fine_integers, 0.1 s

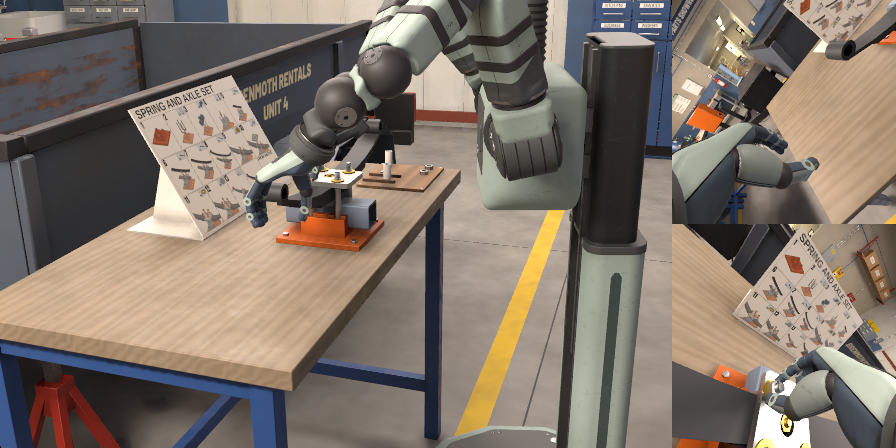R 458 -64 939, 2 -3 -100, 76 -65 3, 6, tips 13 27 104, 14 53 105, 5 38 52, -8 36 47. L 433 380 998, 0 0 -100, -97 25 0, 40, tips 37 -22 103, 17 -75 105, 6 -75 107, -11 -74 102. Base. Camera 232 1479 1388, 11 -93 -34, -99 -10 -3
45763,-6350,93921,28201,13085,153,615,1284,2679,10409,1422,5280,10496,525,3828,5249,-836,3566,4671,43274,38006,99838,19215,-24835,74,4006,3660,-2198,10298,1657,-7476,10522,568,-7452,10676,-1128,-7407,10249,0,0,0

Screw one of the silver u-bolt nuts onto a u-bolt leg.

45843,-6141,93969,28208,13101,113,0,1585,4371,9785,1556,3711,9914,527,3830,5239,-833,3521,4705,43299,38061,99789,19219,-24838,93,3992,3667,-2193,10295,1625,-7401,10512,605,-7361,10660,-1119,-7472,10255,-9,0,1
